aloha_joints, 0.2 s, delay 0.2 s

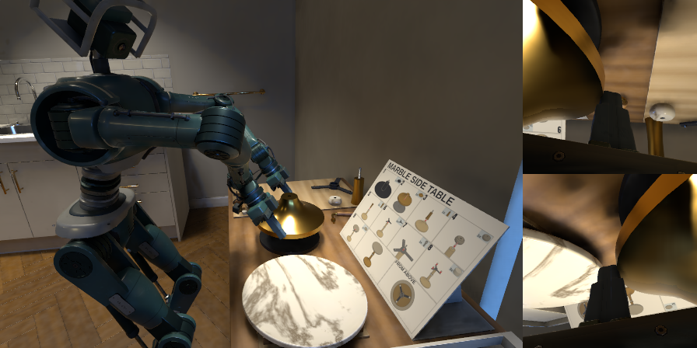R joints 90 20 -128 104 -135 71 -57, 489 -132 91, 53 -24 -81, 35 94 -4, 0. L joints 83 29 -116 91 43 -45 72, 569 100 97, 56 -15 -82, 31 95 4, 0. Torso joints 400. Base. Camera 374 -864 559, 8 93 -35, 99 -10 -4
[1.449, 0.499, -2.017, 1.592, 0.743, -0.786, 1.256, 0.00, 1.568, 0.351, -2.229, 1.808, -2.361, 1.247, -0.988, 0.00, 0.400, 0.000, 0.000, 0.000]

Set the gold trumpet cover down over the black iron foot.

[1.348, 0.451, -2.021, 1.504, 0.658, -0.698, 1.293, 0.00, 1.469, 0.307, -2.251, 1.712, -2.460, 1.177, -0.951, 0.00, 0.400, 0.000, 0.000, -0.001]
